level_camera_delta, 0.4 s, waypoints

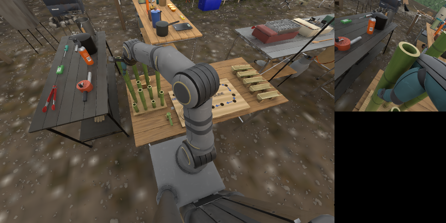R -241 414 508, -37 92 -11, -28 0 96, 21, tips 13 23 104, 17 56 105, 3 57 105. Base. Head -17 59. Camera 731, 0 86 52, 100 0 0

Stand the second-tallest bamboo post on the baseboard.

R560482481502510497485t502515495i500489497m500495498 B500500500 E501500
